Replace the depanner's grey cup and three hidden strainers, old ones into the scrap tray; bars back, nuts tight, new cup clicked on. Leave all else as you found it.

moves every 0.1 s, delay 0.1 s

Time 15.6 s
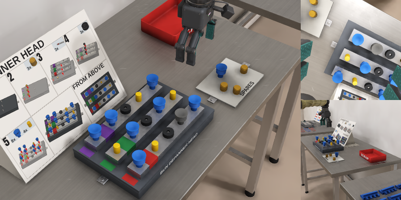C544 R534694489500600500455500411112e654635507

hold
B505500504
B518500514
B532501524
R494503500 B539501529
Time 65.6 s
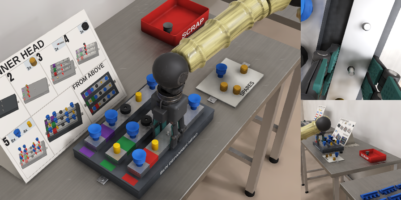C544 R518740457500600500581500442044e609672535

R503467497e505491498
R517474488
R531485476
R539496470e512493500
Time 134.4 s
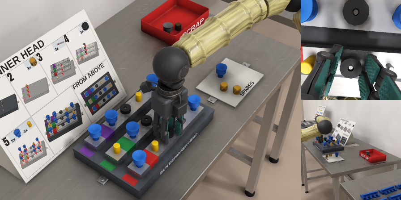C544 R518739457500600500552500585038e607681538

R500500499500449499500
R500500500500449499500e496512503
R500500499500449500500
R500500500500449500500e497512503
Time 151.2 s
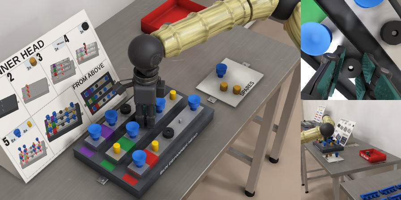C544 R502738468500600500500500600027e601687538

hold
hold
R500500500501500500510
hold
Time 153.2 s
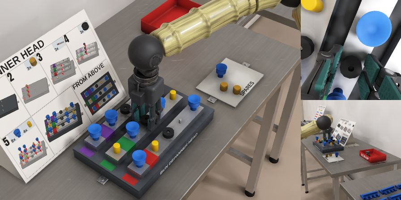C544 R502738468500600500575500434037e604671533

R500500500500552500500e502486493
R500499499500553500500
R500499499500554500500e502485492
R500499499500554500500
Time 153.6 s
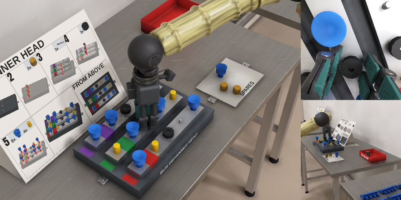C544 R502738468500600500505500400037e606664529

R500500500500554500500e502483490
R500499499500554500500e502482489
R500499499500554500500e502481488
R500499499500554500500e502480487
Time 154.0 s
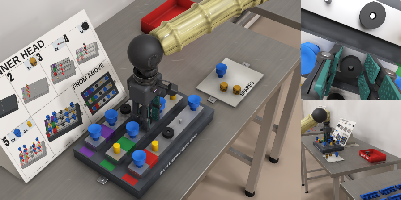C544 R502738468500600500431500428037e607656524

R500500499501554500500e502479485
R500500499501554500500
R500499499500555500500e502477482
R500498500500556501500e502478482
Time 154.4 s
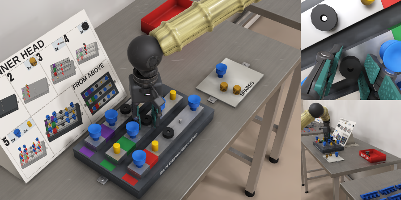C544 R502738468500600500401500512037e607646517

R500500500500544500500
R500500500500521500500
R500500499500505500480
R500499500
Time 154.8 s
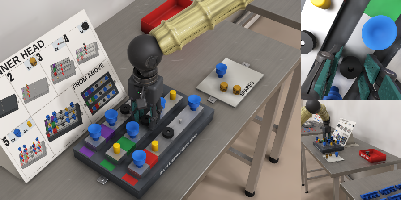C544 R502738468500600500408500540037e608641513

hold
hold
hold
hold
R500499499500487500500e500507507
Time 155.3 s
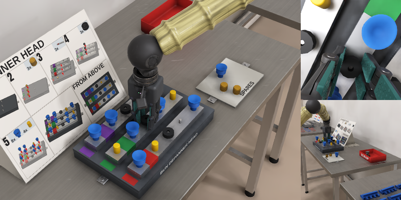C544 R502738469500600500408500540028e608641513

R500499499500465500500e500517516
R500499499500449500500e499523520
R500499500500445500500
R500499500500445500500e499523518
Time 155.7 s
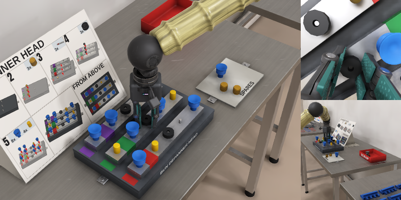C544 R502738469500600500403500476028e607649520

R500499500500446500500
R500499500500446500500e498522515
R500499500500446500500
R500499500499446500500e497521513
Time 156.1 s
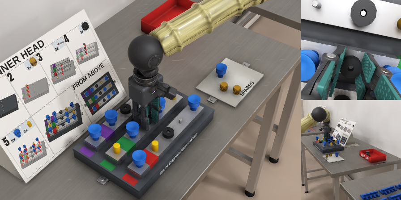C544 R502738468500600500451500413028e606659526

R500499500500446500500
R500499500500446500500e497519510
R500499500500446500500
R500499500500446500500e497518508
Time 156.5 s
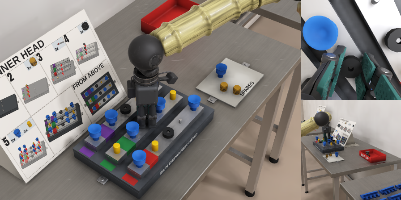C544 R503738468500600500529500404028e605666531

R500499500500447499500
R500499500500448499500e496515507
R500499500500448500500
R500499500500448500500e497515506
